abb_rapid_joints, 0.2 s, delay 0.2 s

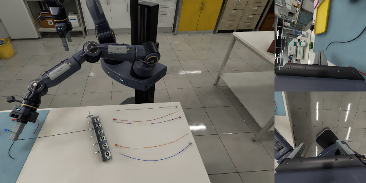R joints -42 11 -18 93 -15 85 64, 388 -134 255, 0 1 -100, -61 -79 0, 110. L joints -33 90 -70 37 -2 31 166, 828 102 72, 80 39 -46, -32 -38 -87, 1. Torso joints 480. Camera 768 721 634, -57 -50 -66, -66 75 0
T_ROB_R: MoveAbsJ [-42.4,11.1,-18.3,93.3,-14.5,84.6,64.2], vmax, fine, tool0;
T_ROB_R: g_MoveTo 110.0;
T_ROB_L: MoveAbsJ [-32.9,90.5,-70.3,36.5,-1.6,30.7,166.5], vmax, fine, tool0;
T_ROB_L: g_MoveTo 0.6;
Set_torso [480.2];

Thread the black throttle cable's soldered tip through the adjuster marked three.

T_ROB_L: MoveAbsJ [-32.1,91.0,-70.5,34.1,-1.6,31.9,166.7], vmax, fine, tool0;
T_ROB_L: g_MoveTo 0.1;
